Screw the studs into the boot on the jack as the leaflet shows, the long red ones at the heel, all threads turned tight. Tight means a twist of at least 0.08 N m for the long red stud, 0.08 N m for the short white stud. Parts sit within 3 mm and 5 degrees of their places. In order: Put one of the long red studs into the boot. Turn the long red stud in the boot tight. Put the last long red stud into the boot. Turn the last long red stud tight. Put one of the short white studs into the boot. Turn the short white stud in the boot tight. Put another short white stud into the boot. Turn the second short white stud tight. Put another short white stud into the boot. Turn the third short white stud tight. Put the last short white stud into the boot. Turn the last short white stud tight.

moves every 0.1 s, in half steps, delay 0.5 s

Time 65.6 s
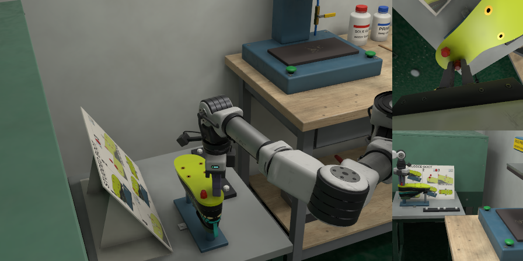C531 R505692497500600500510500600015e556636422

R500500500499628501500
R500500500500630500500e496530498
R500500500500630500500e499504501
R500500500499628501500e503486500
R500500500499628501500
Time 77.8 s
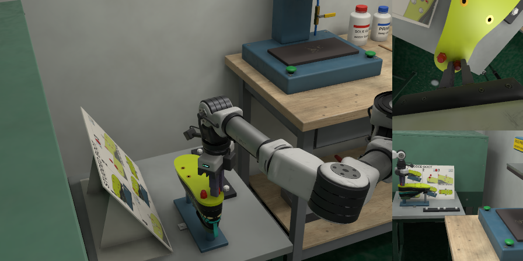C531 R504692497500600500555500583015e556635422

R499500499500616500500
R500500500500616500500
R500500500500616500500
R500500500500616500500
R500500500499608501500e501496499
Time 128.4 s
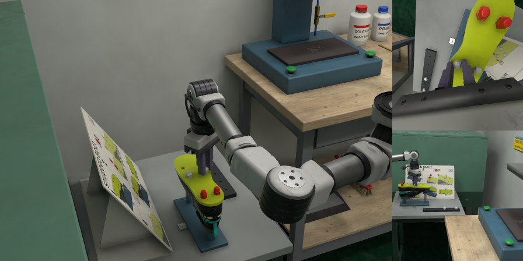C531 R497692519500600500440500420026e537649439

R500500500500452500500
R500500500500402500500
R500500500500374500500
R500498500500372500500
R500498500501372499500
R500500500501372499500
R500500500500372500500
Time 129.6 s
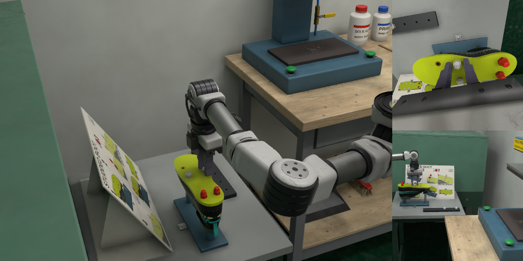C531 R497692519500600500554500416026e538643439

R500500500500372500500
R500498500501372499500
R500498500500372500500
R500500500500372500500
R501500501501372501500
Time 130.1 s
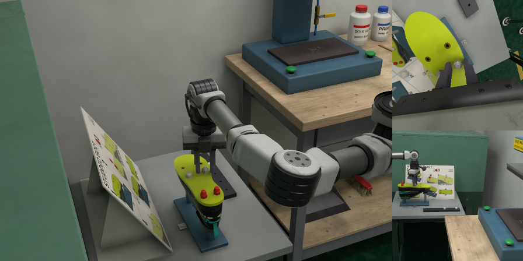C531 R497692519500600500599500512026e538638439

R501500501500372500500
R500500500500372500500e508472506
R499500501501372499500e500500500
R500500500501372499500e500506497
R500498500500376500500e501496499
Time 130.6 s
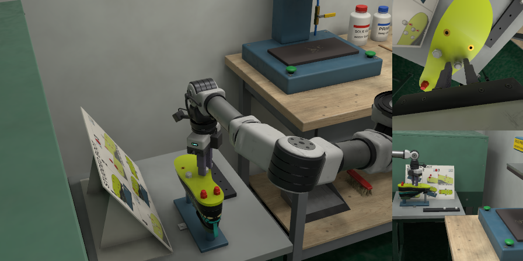C531 R497692519500600499543500590026e540630440

R500500500500396500500e499506499
R500500500500422500474e497510497
R500502500500450500500
R500500500500470500500
R501500501500486500500
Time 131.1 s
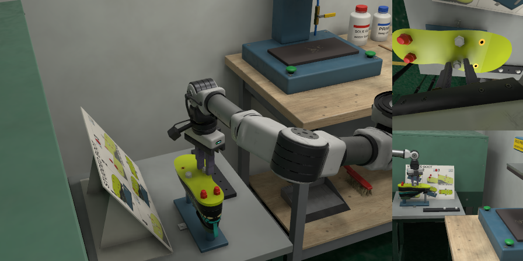C531 R497692520501600500429500570026e541626440

hold
R500500500
hold
hold
hold
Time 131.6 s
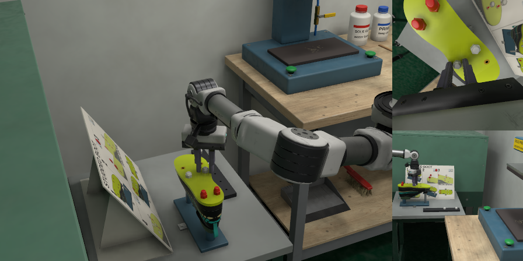C531 R497692520500600500401500517022e541626440

hold
R500500500500550500500
R500500500500600500500
R499500499500626500500
R499500499500626500500
R499500499499628501500e490536498
R499500499499628501500
R499500499500628500500
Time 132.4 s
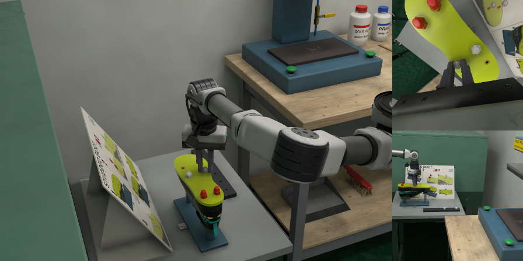C531 R497692520500600500403500524015e541627440

R499500499500628500500
R497500500500628503500
R497500500501628501500
R497500500499628501500
R497500500499628501500
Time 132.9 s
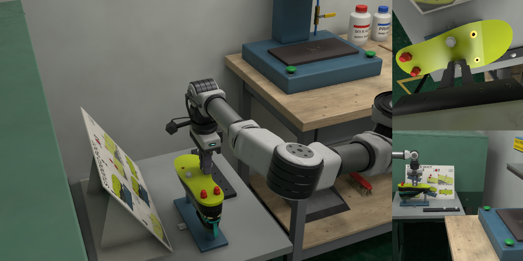C531 R497692520500600500478500598015e539635439

R499500501501628501500
R499500501501628501500
R500500500500628500500
R500500500500628500500
R500500500501628501500
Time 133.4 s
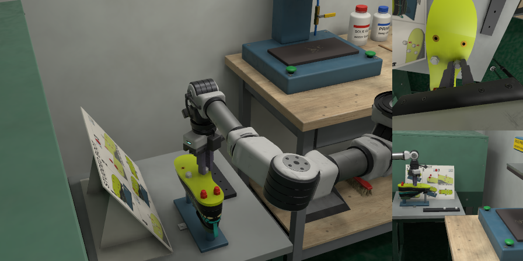C531 R497692519500600500571500571015e538641439

R500500500501628501500
R500500500499628501500e503488497
R500500500499628501500
R501500499499628501500
R501500499500626500500
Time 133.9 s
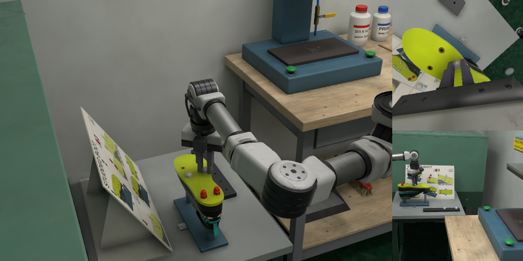C531 R497692519500600500590500457015e537645439

R501500499500604500500
R501500499499578501511
R501500499499550501500
R501500499500532500500
hold
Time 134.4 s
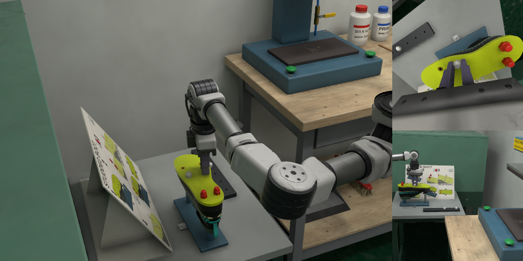C531 R497692520500600500511500401015e537646439

hold
hold
hold
hold
hold
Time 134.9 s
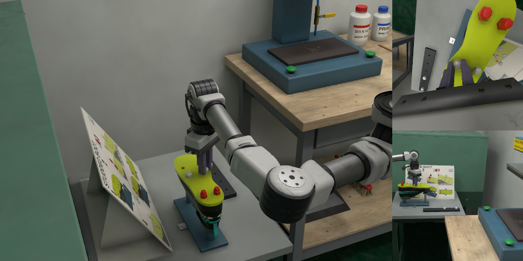C531 R497692520500600500443500418015e537648439

R500500500500452500500
R500500500500402500500
R500500500500374500500
R500500500500372500500
R500500500501372499500
R500500500501372499500
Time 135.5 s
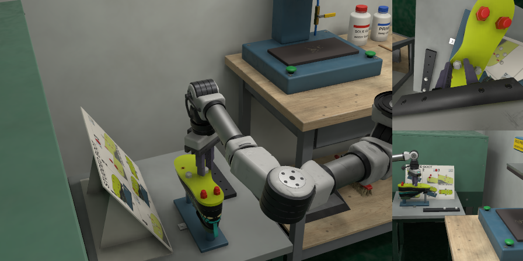C531 R497692520500600500440500420026e537648439

R500500500501372499500
R500500500500372500500
R500500500500372500500
R500498500500372500500
R500500500501372499500
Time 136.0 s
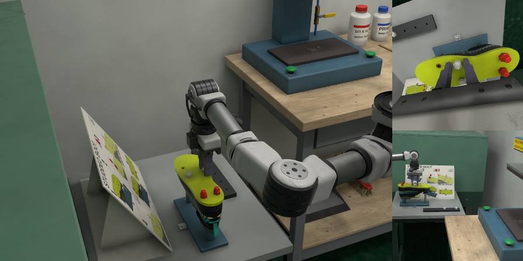C531 R497692520500600500533500406026e537644439

R500500500501372499500e504480502
R500500500500372500500
R500498500500372500500
R500500500501372501500
R500500500500372500500
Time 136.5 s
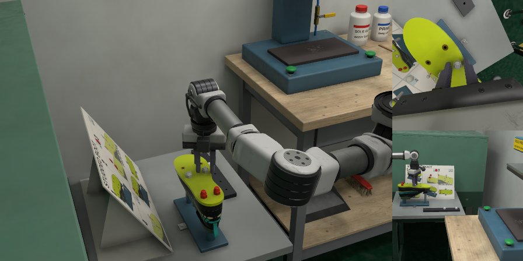C531 R497692519500600499600500500026e538638439

R500500500500372500500e505474506
R500500503501372499500
R500500500503372500500
R500498500500372500500e501496499
R500500500500372500500
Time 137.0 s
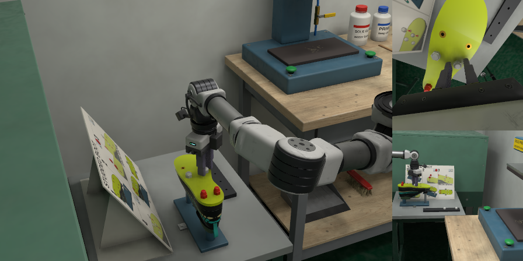C531 R497692519500600500543500590026e540631439

R500502503500376500500e501494501
R501500499500396500500e499506499
R500498500501422499474
R499500499501450499500e499506499
R500502500500470500500
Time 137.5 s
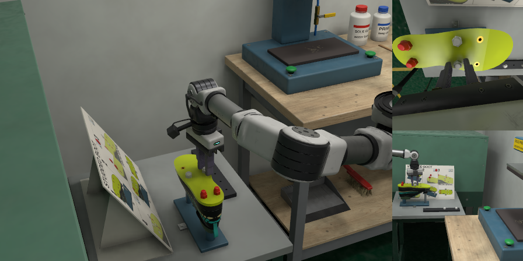C531 R497692520500600500437500578026e541626440

R500500500500486500500
hold
hold
hold
hold
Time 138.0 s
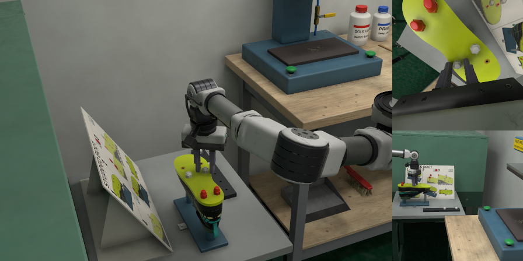C531 R497692519500600500401500517019e541626440

R500500500500550500500
R500500500499600501500
R500500500499626501500
R500500500499626501500
R500500500499628501500
R499500499499628501500e492536497
R499500499500628500500
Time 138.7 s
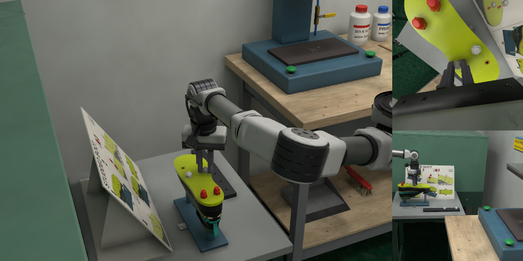C531 R497692519500600500403500524015e541627440

R499500499500628500500
R500500500499628501500
R500500500500628500500
R500500500500628500500
R499500499500628500500
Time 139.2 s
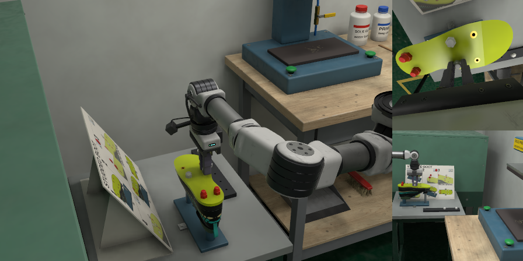C531 R497692520500600500467500595015e539635439

R499500499500628500500
R500500500501628501500
R500500500501628501500
R500500500499628501500
R500500500499628501500
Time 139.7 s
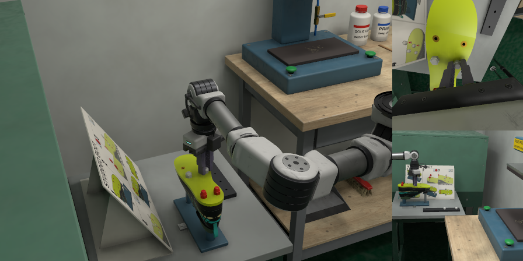C531 R497692520500600500571500571015e538641439

R500500500500628500500
R500500500500628500500e503490497
R500500500501628501500
R500500500501628501500
R501500499499626501500
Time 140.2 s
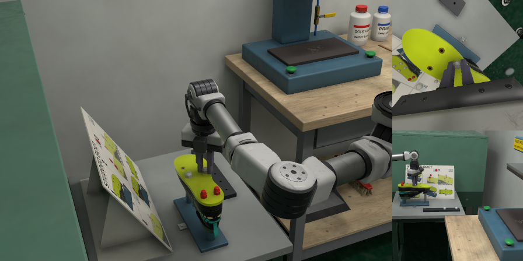C531 R497692520500600500590500457015e537646439

R501500499499604501500
R501500499500578500511
R501500499500550500500
R501500499500530500500
R501500499500514500500
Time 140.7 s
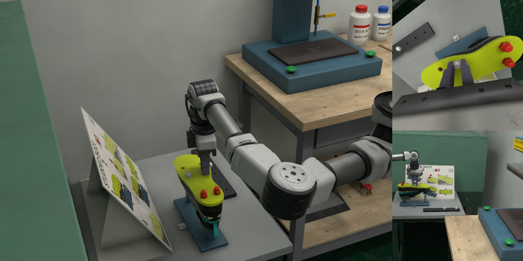C531 R497692520500600500500500400015e537646439

hold
hold
hold
hold
R500500500500450500500
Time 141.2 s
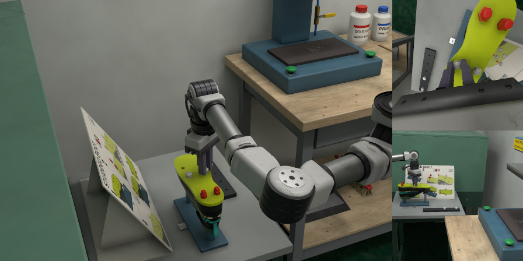C531 R497692520500600500443500418016e537648439

R500500500500400500500
R500500500500374500500
R500500500500374500500
R500500500501372499500
R500500500501372499500
R500500500501372499500
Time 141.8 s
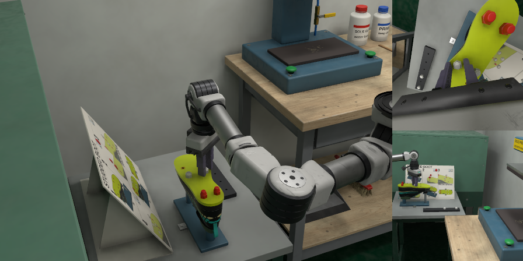C531 R497692520500600500458500409026e537648439

R499498501500372500500
R500500500500372500500
R500500500500372500500
R500500500501372499500
R500500500501372499500
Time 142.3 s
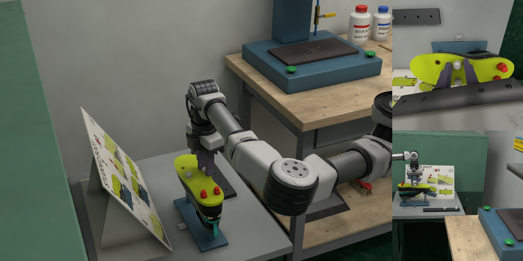C531 R497692520500600500563500422026e538643438

R500500500500372500500
R500500500500372500500e504476504
R500500500500372500500
R500500500501372501500
R500498500500372500500
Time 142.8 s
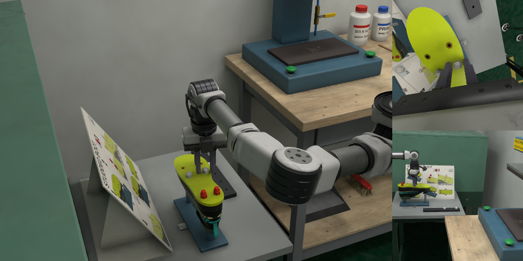C531 R497692520500600500599500512026e539637439

R500498500501372499500
R499500501501372499500e507476505
R500502500500372500500e502502496
R500500500500372500500
R500500500500376500500e499504499
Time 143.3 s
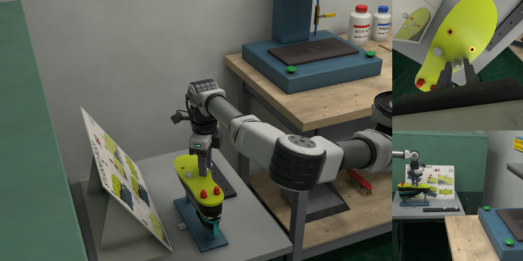C531 R497692519500600500522501598026e540630440

R500498500500396500500e497510497
R501500501500422500474
R500500500500450500500
R500500500500470500500
R500500500500486500500
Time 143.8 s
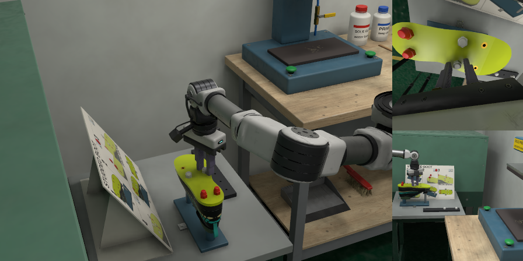C531 R497692519500600500421500562026e541626440

hold
hold
hold
hold
hold
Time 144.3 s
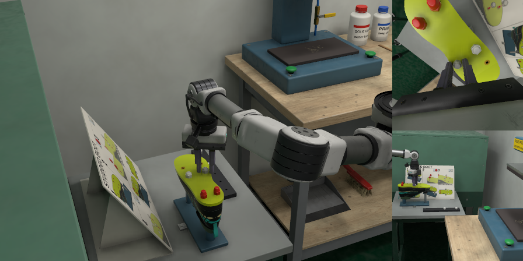C531 R497692520500600500401500514016e541626440

R500500500500550500500
R500500500500600500500
R500500500500626500500e492540491
R500500500500626500500
R500500500500628500500
R499500499499628501500
R499500499499628501500
R499500499500628500500
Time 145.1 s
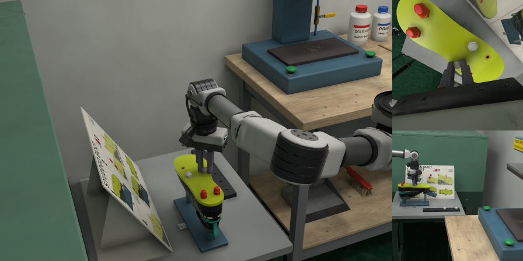C531 R497692520500600500406500534015e541628440

R500500500500628500500
R500500500500628503500
R500500500501628501500
R500500500500628500500
R500500500499628501500
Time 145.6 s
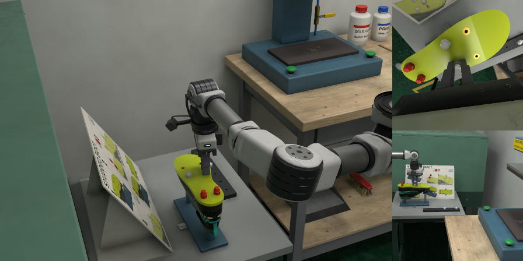C531 R497692520500600500500500600015e539636439

R500500500499628501500
R500500500500628500500
R500500500500628500500
R500500500499628501500
R500500500499628501500
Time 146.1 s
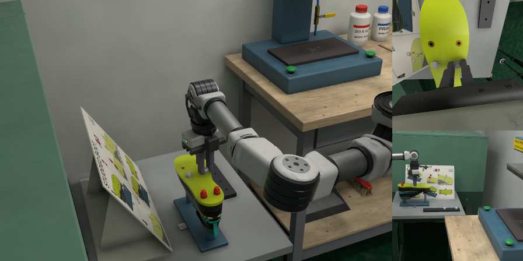C531 R497692519500600500590500543015e538641439

R500500500500630500500e499506501
R500500500500630500500e503490497
R500500500499628501500
R501500499499624501500
R501500499500604500500
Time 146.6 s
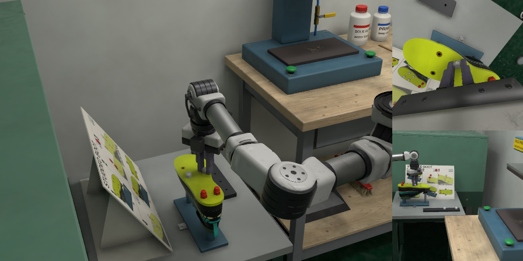C531 R497692520500600500585500447015e537646439

R501500499500578500511
R501500499500550500500
R501500499500530500500
R500500500500514500500
hold
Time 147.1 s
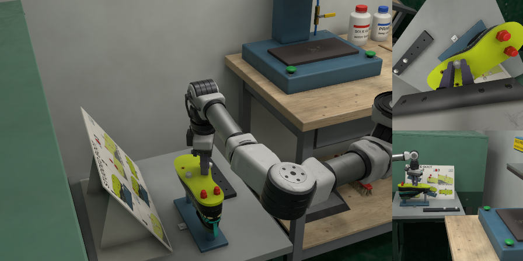C531 R497692520500600500489500401015e537646439

hold
hold
hold
hold
R500500500500452500500
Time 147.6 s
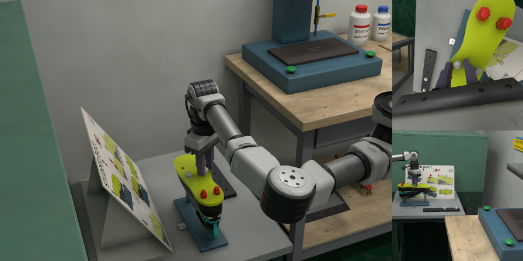C531 R497692519500600500439501420026e537648439

R500500500500404500500
R500500500500380500500
R500500500500378500500
R500500500500376500500
R500500500501376499500
R500500500501376499500
R500500500500376500500
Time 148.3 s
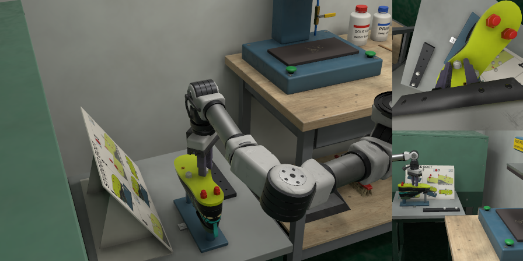C531 R497692520500600500457500410026e537647439

R500500500500378500500
R500500500500378500500
R499500499501376499500e504484499
R500500500501376499500
R500500500500376500500
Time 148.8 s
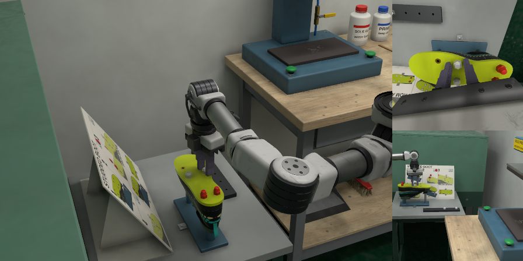C531 R497692520500600500567500426026e538642439

R500500500500378500500
R500500500500378500500
R500500500500376500500
R500498500500376500500
R501498501500380500500e505474506
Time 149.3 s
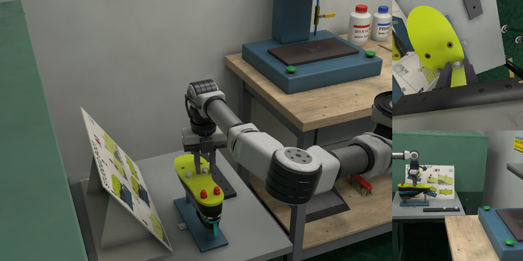C531 R497692519500600500597500525026e539636439

R500500500500400500500
R500502500501424501474
R500500500501450501500
R500498500500470500500
R500500500500486500500
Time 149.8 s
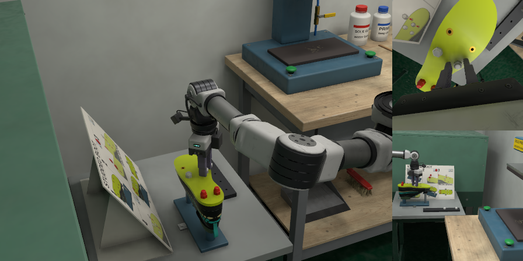C531 R497693519500600499534500594026e540629440

hold
hold
hold
hold
R500500500500546500500
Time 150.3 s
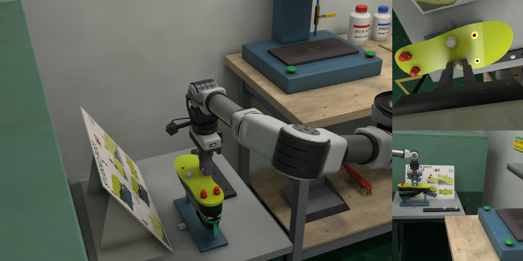C531 R497692519500600500464500593017e542625441

R500500500500590500500
R500500500500614500500
R500500500500616500500
R500500500500618500500
R500502500499618501500
R500502500499616501500
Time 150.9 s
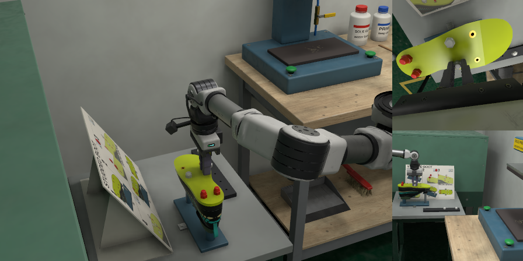C531 R497692519500600500471500596015e541625441

R500500500499616501500
R500500500500616500500
R500502500500616500500
R500502500499616501500
R500502500499618501500
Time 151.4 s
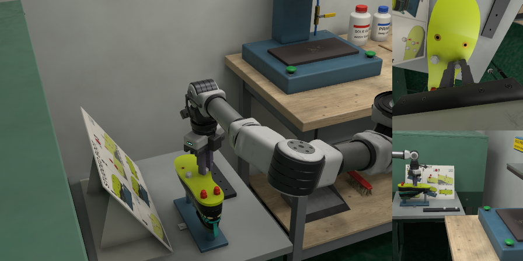C531 R497692519500600500566500575015e540633439

R500502500499618501500
R500502500500616500500
R499502499500616500500
R499502499499616501500
R499502499499608501500
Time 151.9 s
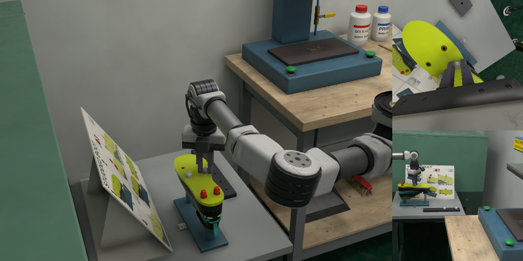C531 R497692520500600500596500473015e538639439

R500502500499598501500
R500502500500586500500
R500502500500574500500
R500502497500560500500
R500502497500550500500
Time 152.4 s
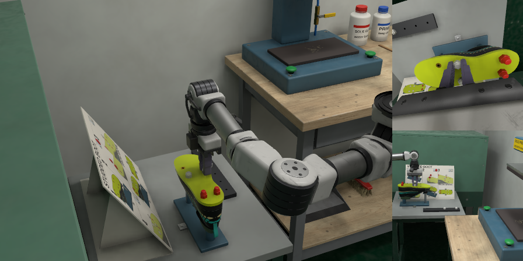C531 R497692520500600500528500404015e537643439

R500502497500540500500
R500502500499532501500
R500502500499524501500
R499502499500518500500
R500502497500512500500
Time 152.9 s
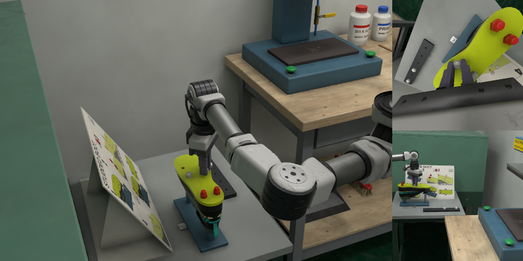C531 R497692520500600500463501407015e537646439

hold
hold
R500500500
hold
hold
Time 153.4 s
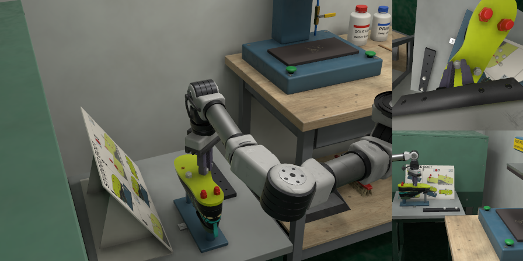C531 R497692520500600500442500418015e537647439

hold
R500500500500500500511
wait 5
R500498500500498500500
R499486499500484500500
R500470500500468500500
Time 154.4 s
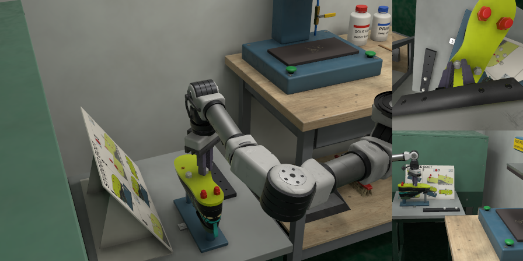C531 R497692520500600500441500419025e537647439

R502456517500446500500
R504452543500428500500
R505462571500410500500
R505478595500396500500
R506488608501390499500
R507494612501388499500
